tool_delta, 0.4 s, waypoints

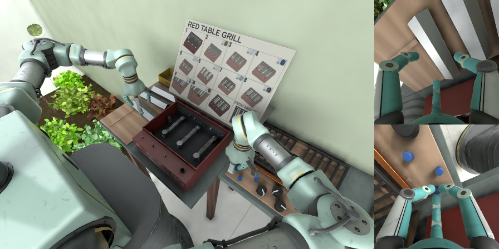R 141 653 329, 0 100 -1, -98 0 18, 10, tips 0 -12 146, 11 6 146, -12 6 146. L -268 617 653, 0 100 0, 72 0 70, 80, tips 0 48 147, 42 -24 147, -42 -24 146. Base. Camera 676, -5 77 64, 100 7 0

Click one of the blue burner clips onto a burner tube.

R491511426500499500490t500505498i493496496m507496496 L500500500500500500501t500501500i500500500m500500500 B500500500
